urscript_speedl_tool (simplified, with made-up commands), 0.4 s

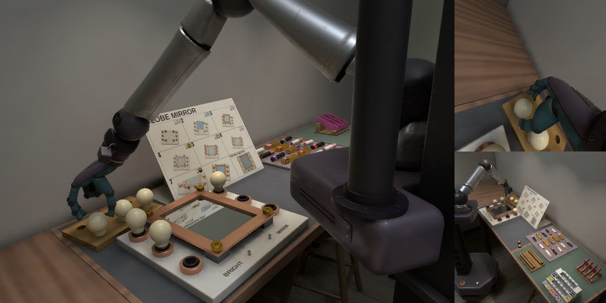R -334 356 689, 0 100 0, -100 0 2, 57, tips 15 11 124, 24 83 126, 6 83 125, -10 40 66, -21 39 59. Base. Camera 436, -2 31 95, 100 6 0

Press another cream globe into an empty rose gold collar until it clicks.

speedl(in_tool([0.001, 0.000, 0.030, 0.00, 0.00, 0.00]), a=5)
rq_move(103)
set_thumb([0.000, 0.000, 0.000])
set_index([0.000, 0.000, 0.000])
set_middle([0.000, 0.000, 0.000])
set_ring([0.000, 0.000, 0.000])
set_little([0.000, 0.000, 0.000])
set_base([0.000, 0.000, 0.000])
